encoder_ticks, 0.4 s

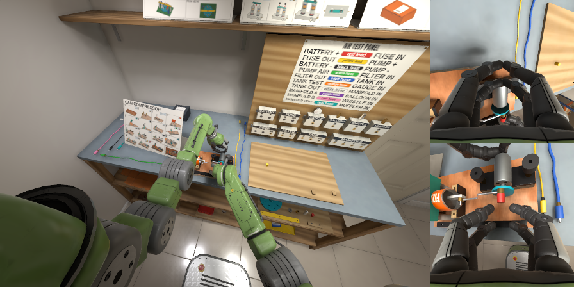R joints -36 -19 66 51 150 73 -70, 542 94 66, 55 22 -81, 3 -97 -24, 25, tips 18 -21 146, 18 20 147, -18 20 147, -18 -20 147. L joints 1 30 36 24 53 -97 119, 689 103 76, 18 -40 -90, 0 -91 41, 0, tips 18 7 146, 18 -6 146, -18 -6 144, -18 7 146. Torso joints 787. Base. Camera 112 19 772, 65 15 -74, 23 -97 0
1634,1827,2801,2625,3751,2882,1253,25,18,-21,146,18,20,147,-18,20,147,-18,-20,147,2054,2393,2461,2326,2655,949,3402,0,18,7,146,18,-6,146,-18,-6,144,-18,7,146,787,0,0,2048

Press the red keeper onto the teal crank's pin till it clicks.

1636,1836,2799,2619,3752,2883,1249,23,18,-19,146,18,19,147,-18,20,147,-18,-20,147,2053,2387,2462,2327,2655,949,3403,0,18,5,145,18,-2,145,-18,-6,145,-18,3,144,787,0,0,2048
